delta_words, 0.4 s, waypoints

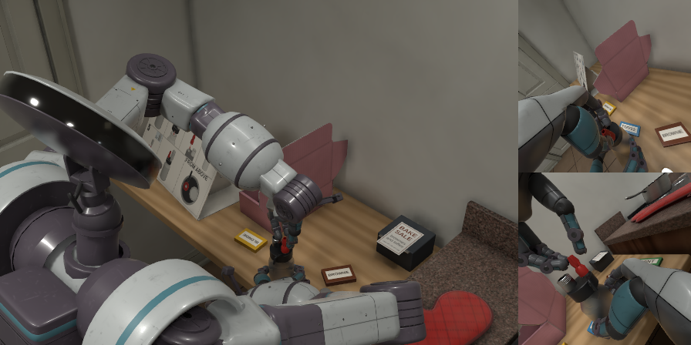R 19 1230 1182, 10 38 92, 99 0 -11, 59, tips 22 16 153, 30 96 155, 6 96 154. L 32 1098 1175, 2 100 1, 40 0 -91, 20, tips 22 -38 153, 34 -78 154, 9 -78 154. Base. Camera 1299, -2 60 80, 100 3 0

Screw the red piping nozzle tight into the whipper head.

R near 1 tipaway 0 close 15t503534493i499477496m501489498 L down 7 near 2 ccw 16 tipleft 1 open 1t500500500m500500500 B500500500
